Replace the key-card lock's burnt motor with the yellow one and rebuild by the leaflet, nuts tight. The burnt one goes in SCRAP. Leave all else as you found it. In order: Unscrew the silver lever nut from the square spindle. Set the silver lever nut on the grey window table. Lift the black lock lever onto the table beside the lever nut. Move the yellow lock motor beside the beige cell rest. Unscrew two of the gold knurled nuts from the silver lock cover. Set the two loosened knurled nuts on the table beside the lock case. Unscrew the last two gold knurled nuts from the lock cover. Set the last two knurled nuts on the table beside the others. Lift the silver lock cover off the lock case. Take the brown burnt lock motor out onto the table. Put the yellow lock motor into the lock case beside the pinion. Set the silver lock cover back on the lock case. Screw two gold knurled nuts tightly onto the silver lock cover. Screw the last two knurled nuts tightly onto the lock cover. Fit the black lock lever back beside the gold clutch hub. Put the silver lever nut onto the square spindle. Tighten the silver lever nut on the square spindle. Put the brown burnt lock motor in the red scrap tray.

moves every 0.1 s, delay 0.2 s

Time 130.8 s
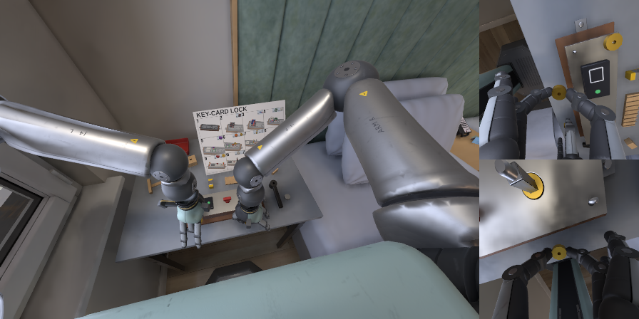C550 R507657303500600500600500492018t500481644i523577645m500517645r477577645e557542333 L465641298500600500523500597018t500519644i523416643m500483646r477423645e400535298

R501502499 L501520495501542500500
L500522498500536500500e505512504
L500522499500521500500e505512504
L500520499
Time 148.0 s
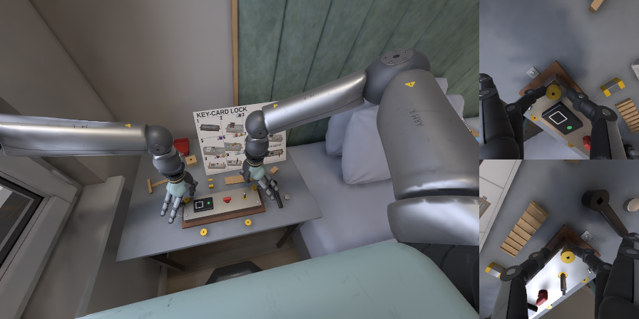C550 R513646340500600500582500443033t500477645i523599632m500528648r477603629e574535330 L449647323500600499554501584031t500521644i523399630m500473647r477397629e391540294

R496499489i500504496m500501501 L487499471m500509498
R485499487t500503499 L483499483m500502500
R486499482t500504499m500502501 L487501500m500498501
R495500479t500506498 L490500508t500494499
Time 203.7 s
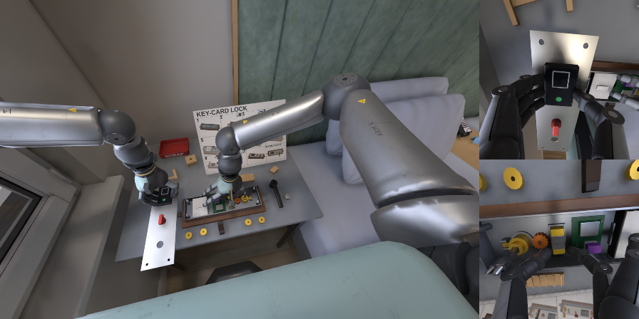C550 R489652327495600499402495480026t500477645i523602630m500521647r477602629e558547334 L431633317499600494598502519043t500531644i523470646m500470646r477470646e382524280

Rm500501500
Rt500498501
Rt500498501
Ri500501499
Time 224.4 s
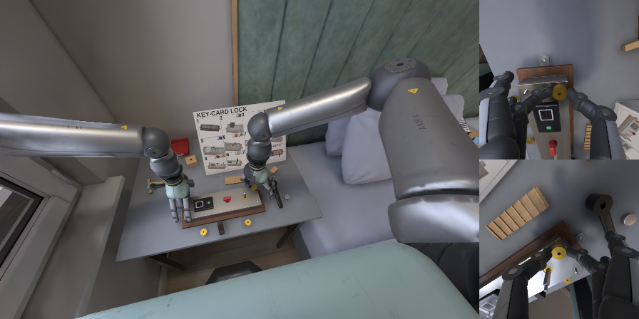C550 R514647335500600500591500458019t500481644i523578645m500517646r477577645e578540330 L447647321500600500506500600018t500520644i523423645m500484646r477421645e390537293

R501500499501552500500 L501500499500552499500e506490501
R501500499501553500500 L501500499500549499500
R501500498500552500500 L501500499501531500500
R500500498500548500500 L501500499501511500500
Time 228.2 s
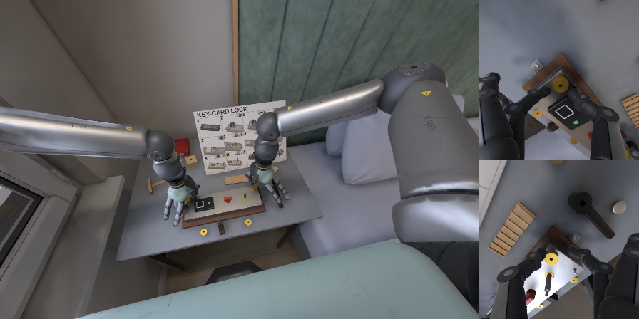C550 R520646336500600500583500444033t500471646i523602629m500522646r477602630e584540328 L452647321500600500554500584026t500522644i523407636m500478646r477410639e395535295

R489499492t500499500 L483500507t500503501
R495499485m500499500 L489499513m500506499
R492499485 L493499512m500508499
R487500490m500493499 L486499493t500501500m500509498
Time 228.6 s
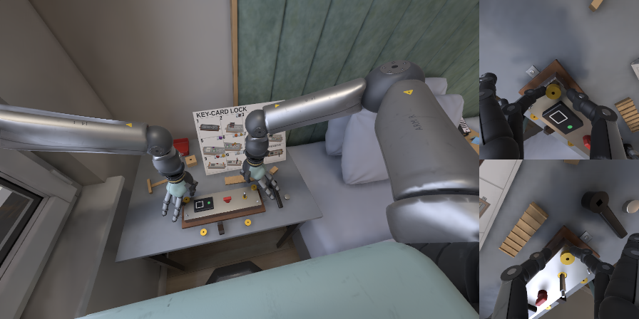C550 R513646339501600500583499444030t500478644i523602629m500526647r477602630e577540331 L448647323500600499554500584031t500521645i523404634m500473647r477409638e393534294

R487500492m500492499 L480499474m500510498
R504499484m500490498 L491500477t500501500i500498499m500503499r500494495
R524498479m500490498e523497494 L507500492i500496498m500499500r500494496
R523499491m500497499 L518500495i500497498m500497501
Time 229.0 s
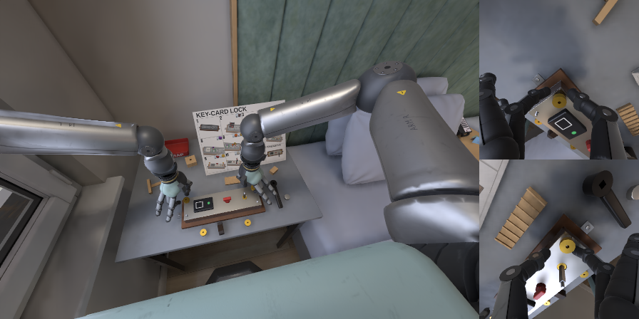C550 R509647334500600500583499444033t500477645i523602629m500527648r477602630e573541331 L442647321500600500554500584025t500523645i523404634m500480646r477409638e388534290

R510500507m500502500 L520499490
R506500515 L513500482t500495499i500499499r500495496
R511500515m500503501 L508501483t500493498i500499499r500496496
R517500510t500505499 L512501504t500491498
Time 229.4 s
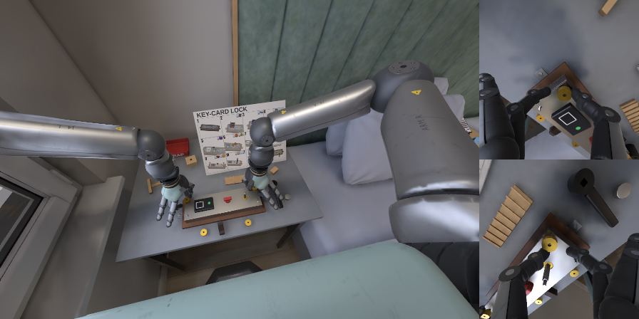C550 R515646331499600500583500444028t500474645i523602629m500519646r477602630e579540329 L446647319500600501554499584032t500529646i523401632m500479647r477404635e389534291

R516500506 L518500525t500490498r500498498e524500516
R496500512t500508499 L510499522t500494499
R475500517t500509499 L494499507t500499500
R476499506t500504500 L485499504t500502500
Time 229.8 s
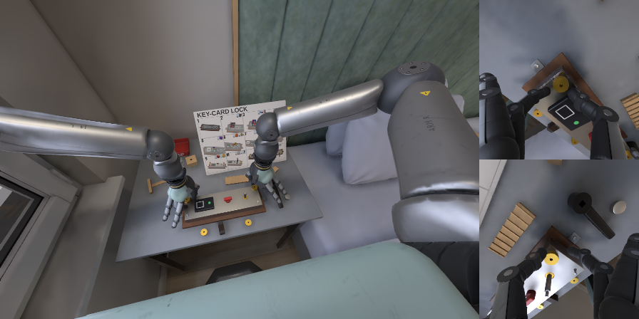C550 R520646336500600500583500444033t500471646i523602629m500522647r477602630e584540328 L452647321500600500554500584026t500522644i523402633m500478647r477403634e395534295

R490499491t500500499 L483499508t500503501m500504499
R495499485t500498500 L489499513r500496496
R492499485m500496499 L493499512m500508498
R487500490m500493498 L486499493m500509497
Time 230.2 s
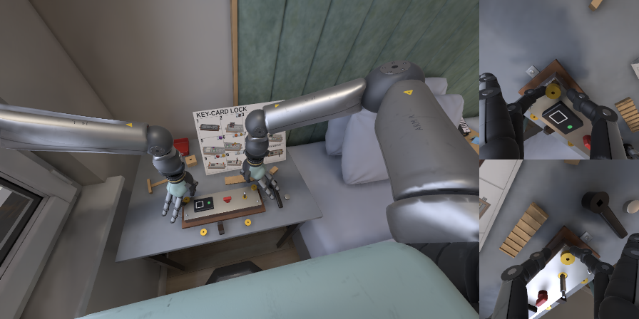C550 R513646339501600500583499444030t500478645i523602629m500526648r477602630e577541331 L448647324500600499554500584031t500522644i523402634m500472648r477402633e394534294

R487500492m500492498 L480500474m500510497
R505499484m500490497 L491500477i500496496m500503499
R524498477m500490497e524497494 L507499493m500499501r500496496
R524499483m500497499 L512499499m500497501
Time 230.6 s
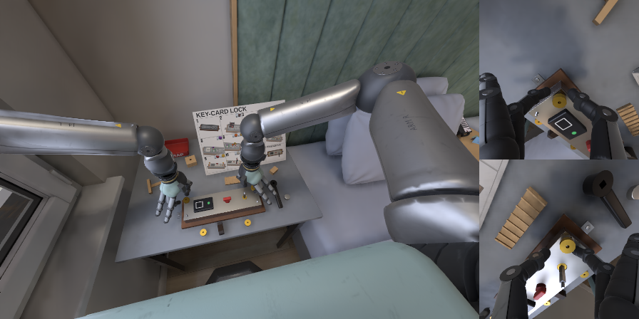C550 R509647334500600500583499444033t500477645i523602629m500527648r477602630e573541331 L442647321500600500554500584025t500523645i523402634m500480645r477402633e388534290

Rm500502501
Lt500497499r500494494
Lt500496498
R501499500 L502500496t500495498i500496497r500496496
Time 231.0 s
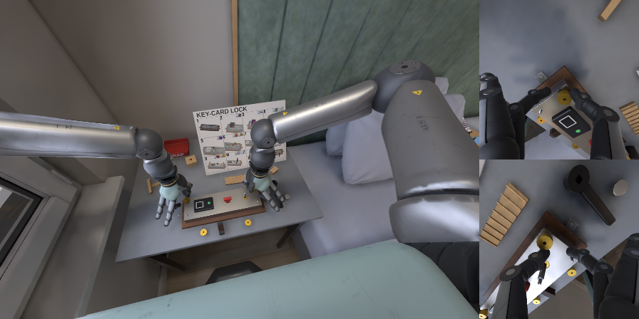C550 R516646328500600500583500444027t500475645i523602629m500519645r477601630e580540329 L443647320500600500554500584030t500527646i523403634m500479646r477403634e388534290

R501500507t500502500 L508500493t500494498r500496496
R500500514 L512500489t500493498
R504499517 L511500483t500492498i500496496r500496496
R511500516t500503499 L508500483t500490498i500497497
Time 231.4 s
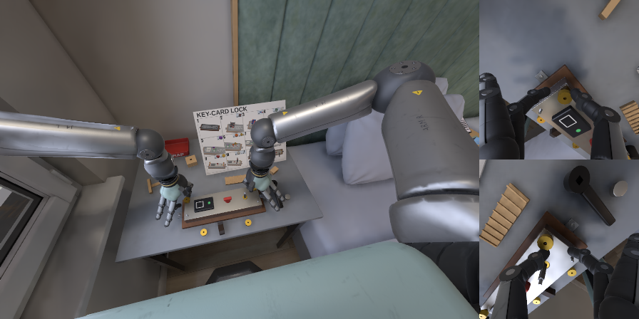C550 R516646329500600499583500444028t500476645i523602629m500521646r477601630e580540329 L445647320500600501554499584032t500528645i523401633m500478646r477402633e390534291

R517500510 L513500503t500488498i500497497
R516500506t500507498 L517500525i500496496e524500516
R497500512t500509498 L510499522t500494498
R476500517t500509497 L495499508t500501500r500496496
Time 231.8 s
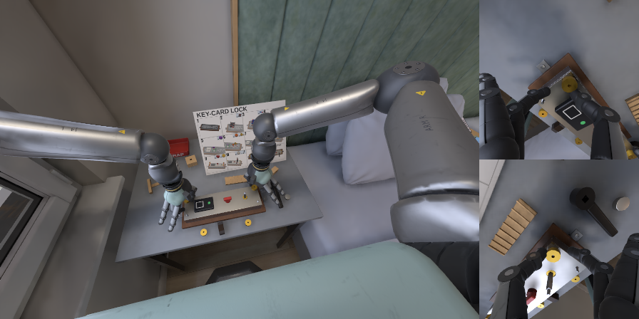C550 R518646335500600500583500444033t500471646i523602629m500521646r477601630e583540329 L449647317500600500554500584026t500523644i523401632m500478646r477402633e392534293

R476499506t500503499 L485499503t500504501
R489499491t500499500 L483500507t500505502m500505500
R495499485t500498501 L489499513t500504501
R492499485t500498501 L493499512m500508499r500496496
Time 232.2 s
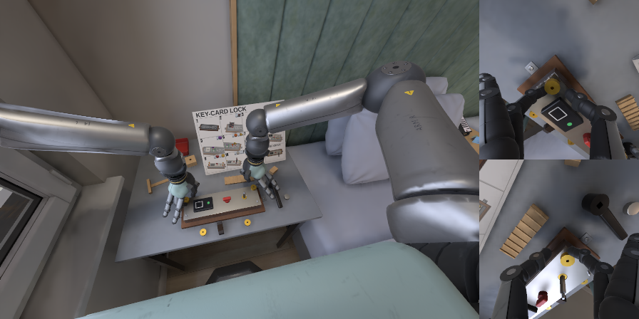C550 R513646340500600500583500444026t500479644i523602629m500523647r477601630e576541331 L449647322500600499554501584028t500519644i523401632m500473647r477402634e394534294

R487500489m500494499 L487500493m500510498
R486500491m500492499 L480500474t500501500m500510497
R504498484m500491498e505498499 L491499477m500503499
R524498479m500490498e523496494 L507499492m500498500r500496497
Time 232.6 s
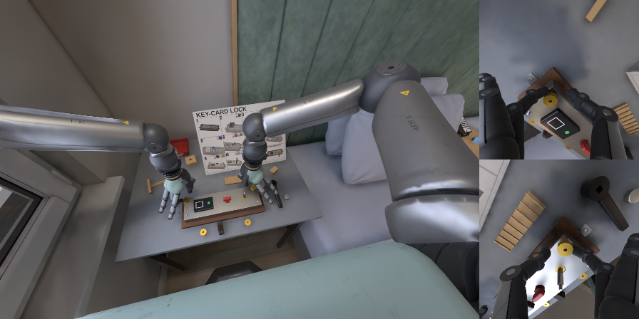C550 R510647335500600500583500444033t500477645i523602629m500528648r477601630e574541331 L444647325500600500554500584027t500523645i523401632m500478647r477403634e390534292

R523500491m500498499 L518500495m500497501
R511501507m500502500 L520499490m500497501
R506499515m500503501 L513500483t500495499r500496496
R510499515 L508500483t500493499
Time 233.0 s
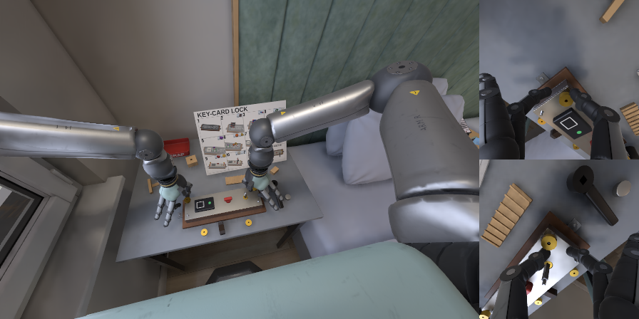C550 R515647329500600500583500444025t500476645i523602629m500519646r477601630e580540329 L444647320500600501554499584030t500528646i523401632m500480646r477401633e389534291

R516500510t500505499 L513500503t500491498r500496497
R516500507t500507498 L518500525t500490498
R497500513t500509498 L510500522t500493499r500497497e515500510
R476500517t500509498 L494499507t500499500r500499499
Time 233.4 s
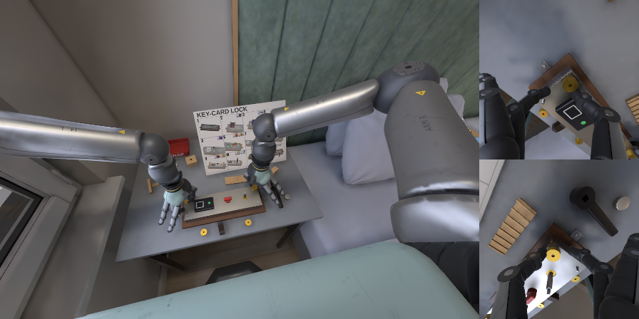C550 R518646335500600500583500444034t500471646i523602629m500522647r477601630e583540329 L449647317500600500554500584029t500525645i523401632m500478647r477400632e392534293

R477499506t500503499 L485499504t500502500
R489499492t500499500 L483500508t500504501m500503499
R495499485 L489499513m500506499
R492499485m500496499 L493499512m500508498
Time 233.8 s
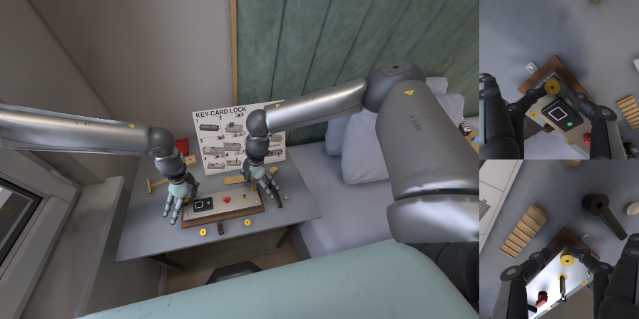C550 R513647340500600500583500444027t500478644i523602629m500523647r477601630e576541331 L449647322500600499554501584029t500521644i523401632m500473648r477397629e394534294

R487499489m500494499 L486499493t500501500m500509498
R486499491m500492498 L480499475m500509498
R504499484m500491498 L491500477m500503499
R524499479m500490498 L508500492m500499500
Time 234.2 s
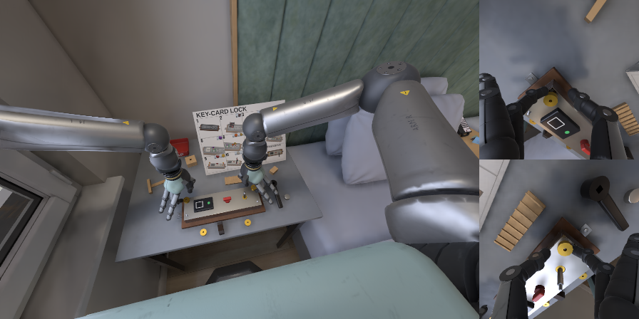C550 R510647335500600500583500444033t500477644i523602629m500528648r477601630e574541331 L444647324500600500554500584028t500523645i523401632m500478647r477397629e390534292

R523499492m500498500 L518500495m500497501
R510499508m500502500 L520499490t500497500
R506499515e501496499 L513500483t500495499
R510500514t500503500 L507500483t500493498e505499503
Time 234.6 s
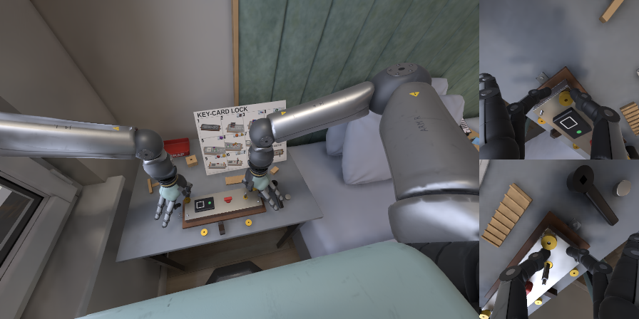C550 R515646329500600500583500444025t500476645i523602629m500519646r477601630e580541329 L444647320500600501554499584030t500528646i523401632m500480646r477397629e389534291

R516500509 L512500504t500491498
R516500506t500507499 L518500525t500490498
R497501513t500509498 L510499522
R476500518t500510498 L494499506t500499500
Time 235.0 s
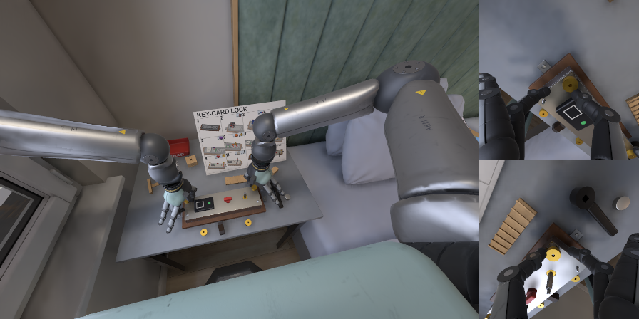C550 R518646335500600500583500444033t500471646i523602629m500521646r477601630e583540329 L449647317500600500554500584029t500525645i523401632m500478647r477397629e393534293

R476499506t500504499 L484499497t500502500
R491499491t500499500 L483500495t500503501m500504499
R501499484 L491499496
R503499484m500497500
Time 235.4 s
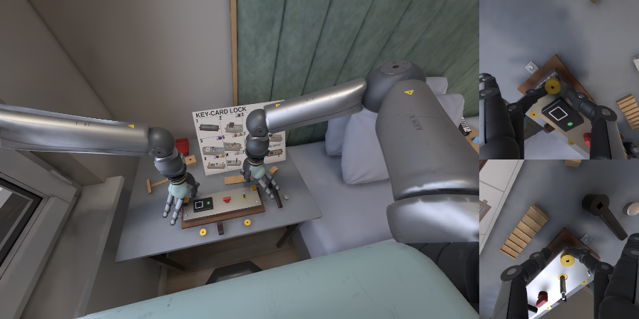C550 R513647340500600500583500444026t500479645i523602629m500522646r477601630e576540330 L449647321500600499554500584028t500521644i523401632m500475647r477397629e393534294

R503499491 L500499499
Lt500501500m500499500
hold
hold
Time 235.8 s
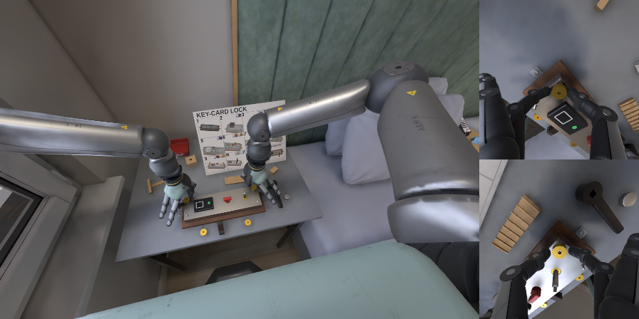C550 R514647335500600500583500444028t500477645i523602629m500522647r477601630e578541330 L447647321500600500554500584026t500523645i523401632m500479646r477397629e391534293

R494499499 L500499505
R488499499 L500499511
R485500498 L499500515
R486500495 L496499513m500503500
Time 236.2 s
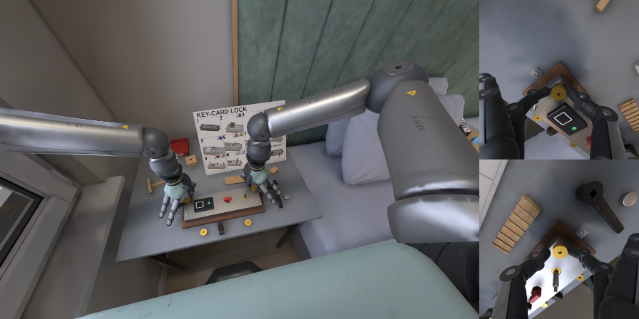C550 R513646335500600500583500444028t500477645i523602629m500522647r477601630e577541330 L447647322500600500554500584028t500524645i523401632m500478647r477397629e392534293

R505499486m500494498 L487499493m500506499
R525498479m500493498 L480499473m500508499e478496483
R523498489m500498499 L492499476m500503499
R508499506m500500501 L510498492
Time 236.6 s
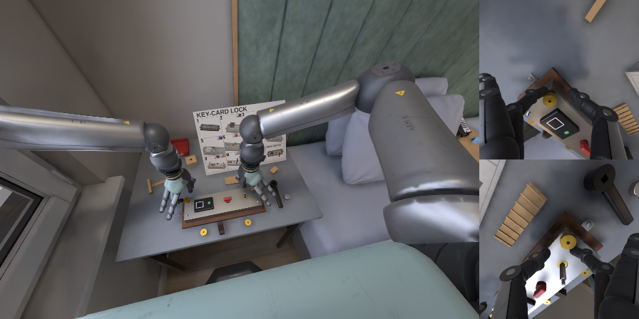C550 R510647332500600500583500444029t500477645i523602629m500523647r477601630e575541331 L444647325500600500554500584030t500524645i523401632m500476647r477397629e391534292

R506501516m500501501 L518500496m500499500
R511500517 L519500490t500496499
R518500510t500504499 L514499483
R516500505 L510499482t500492498
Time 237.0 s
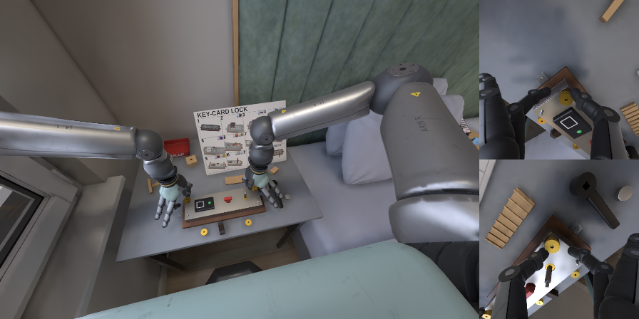C550 R516647332500600500583500444031t500474645i523602629m500522647r477601630e581541329 L445647320500600501554499584031t500528646i523401632m500479646r477397629e390534291

R495500511t500507499 L513500502t500491498
R473499517t500508499e468500509 L517500525t500491498
R477500507t500503500e475499507 L509500522
R492500493t500499500e491499502 L494500509t500500499
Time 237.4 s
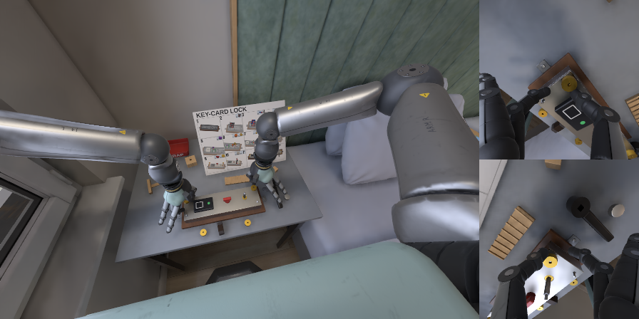C550 R518647338500600500583500444030t500475645i523602629m500522647r477601630e582541329 L449647317499600500554500584027t500524645i523401632m500478647r477397629e392534293

R496499484m500497499 L486499504t500502501
R491499484 L485499507t500503501m500505499
R485499490m500495499 L488499513
R486500492 L490500513m500508498
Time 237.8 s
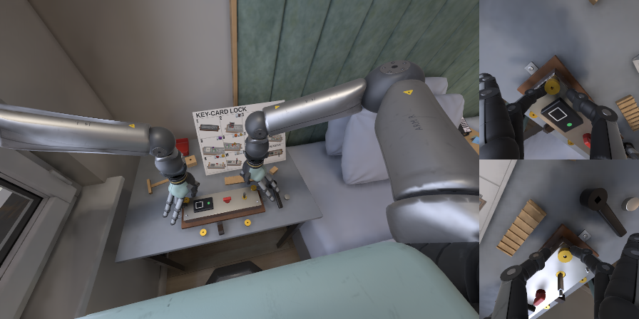C550 R512647337500600500583500444031t500477645i523602629m500525647r477601630e575540331 L449647322500600499554501584030t500521644i523401632m500473647r477397629e393534294

R506499485m500492498 L486500494m500509498
R525499479m500491498 L481499474t500501500m500509498e480496484
R522498490m500498500 L493498477m500501500
R508499506m500501501 L510498492m500498501
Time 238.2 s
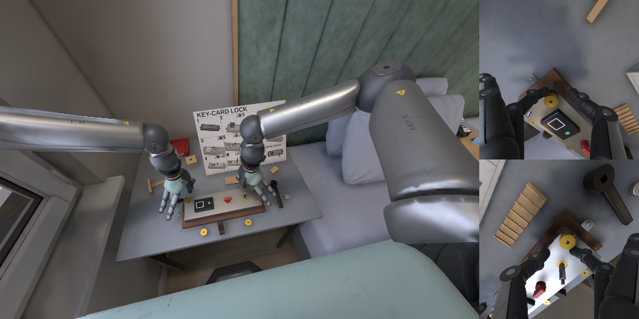C550 R511647332501600500583499444029t500476645i523602629m500522647r477601630e575541330 L444648324500600500554500584026t500523645i523401632m500478646r477397629e391534292

R505500516m500502501 L518500496m500497501
R510500516t500503499m500502500 L519500490
R517500510t500504499 L514500482t500495499
R517499506t500505499 L510499482t500493499
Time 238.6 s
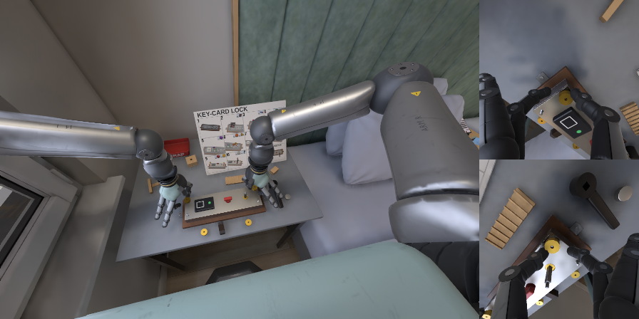C550 R516646333500600500583500444030t500473646i523602629m500521647r477601630e581541329 L445647320500600501554499584031t500528646i523401632m500479646r477397629e390533291

R497499511t500508499 L513499503t500491498
R473500518t500508498 L519500526t500490498
R474500515t500503499 L517500524
Rt500499500 Lt500499500
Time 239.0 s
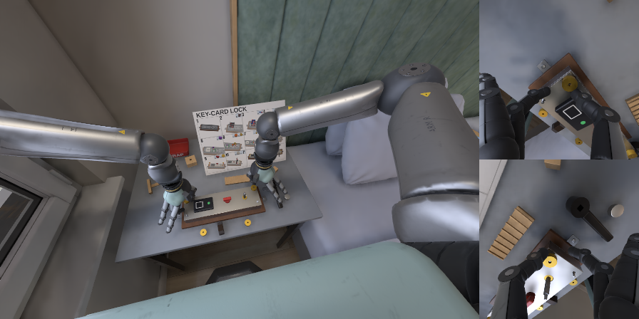C550 R518646338500600500583500444030t500475645i523602629m500522647r477601630e582541329 L449647317499600500554500584028t500525645i523401632m500478647r477397629e392534293

Lt500502501
Rm500497500 Lt500503500
R499499497m500496499 L498500500t500503500m500504499
R500499492 L492500499t500502500m500504499
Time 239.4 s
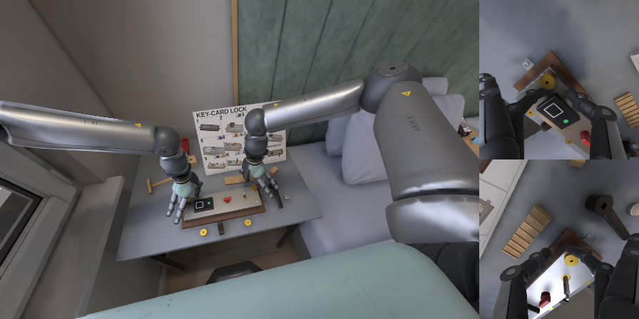C550 R512647341500600500583500444029t500477645i523602629m500524647r477601630e576541330 L453647322500600500554500584028t500521644i523401632m500475647r477397629e397534296

R500499486m500496499 L487499499
R496499482 L483499502m500504499
R490499484e492499502 L483499508
R483499488m500495499 L487499514m500508498
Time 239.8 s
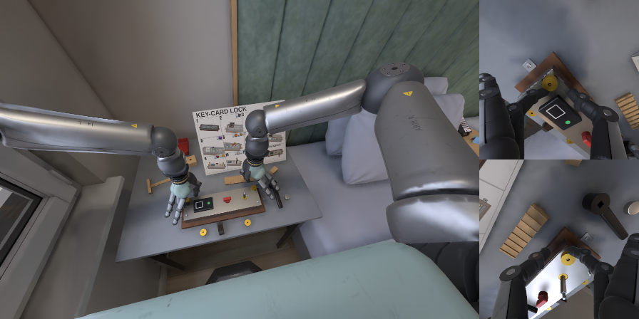C550 R513647339500600500583500444029t500477645i523602629m500523647r477601630e576541330 L451647322500600499554500584030t500523645i523401632m500476647r477397629e394535295

R485499493m500493498 L491500513m500510498
R506499486m500491498 L486500493m500511498
R527499479m500491498 L481499474m500509498e479496483
R523498489m500498500 L493498477m500501500
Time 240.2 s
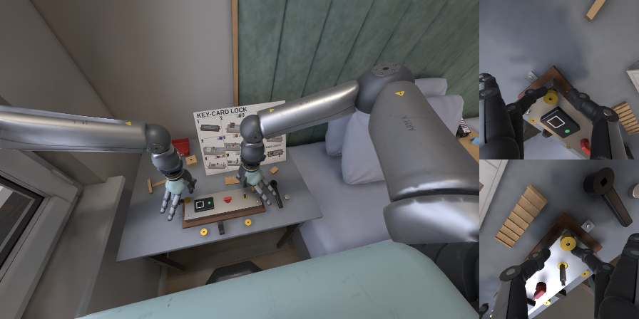C550 R509647334500600500583500444031t500477645i523602630m500525647r477601630e573542332 L446648326500600500554500584030t500523645i523401632m500475647r477397629e393535294

R508498506m500502500 L510498491m500496501
R505500516m500504501 L518500496
R511501516 L520500490
R518500510t500504499 L516499482t500496499
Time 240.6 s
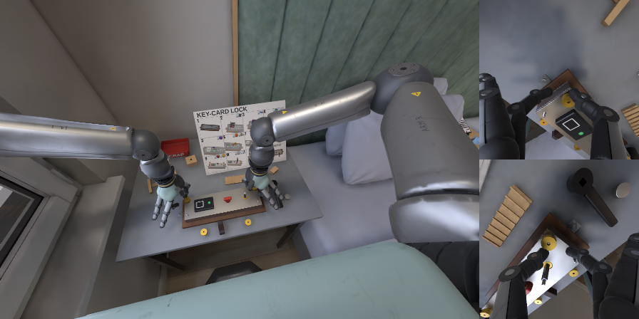C550 R515646331500600500583500444027t500474645i523602629m500519646r477601630e580541330 L442647320499600501553500585026t500525645i523401632m500481646r477397629e389533291

R517499505t500505499 L513499480t500493499m500499500
R495499510t500507499 L515500501t500490498
R474500516e468500509 L517500525t500490498
R476500508t500503499 L509500522
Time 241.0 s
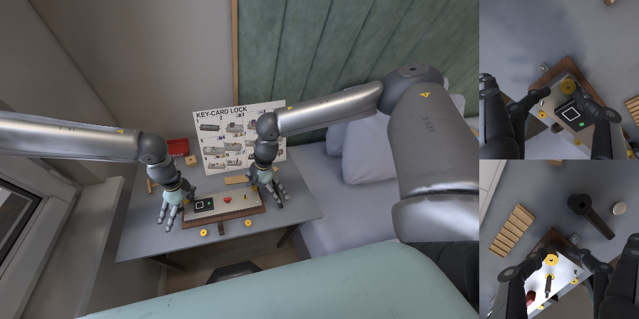C550 R520646336500600500583500444032t500472646i523602630m500522647r477601630e584541328 L448647315500600500554500584033t500529646i523401632m500479647r477397629e390533291

R491500494t500499500 L493500507500496500500t500499500
R496499485 L486499497501477500500t500502501
R491499484m500495499 L486499495501457500500t500503501m500504500e486507492
R485499488 L491500496500447500500m500504499e490508495
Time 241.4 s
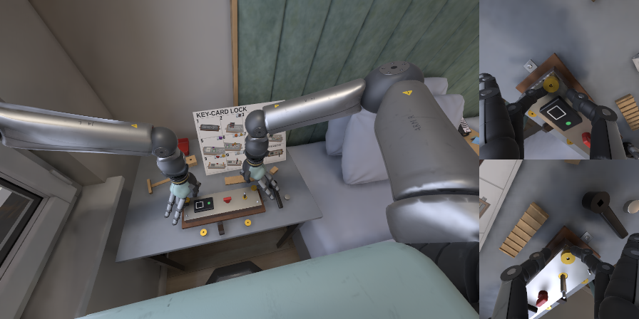C550 R513647339501600500583499444030t500478645i523602630m500526647r477601630e576541330 L451647322500600499552501585028t500520644i523401632m500475647r477397629e394534295

R486499492m500492498 L496500498500450500500m500501500e495510498
R506499486m500491498 L499500499500469500500e499507500
R526499479m500492498
R523499490m500499500
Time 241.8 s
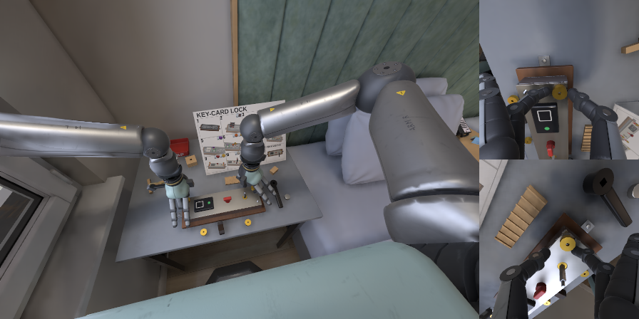C550 R509647334500600500583500444031t500477645i523602630m500526647r477601630e573541332 L447647321500600500484500599026t500523645i523401632m500479646r477397629e390538292

R507499507500498500500m500502501
R498500516500487499500m500503501
R497500518500476499500
R498500509500470500500t500502499e493493501
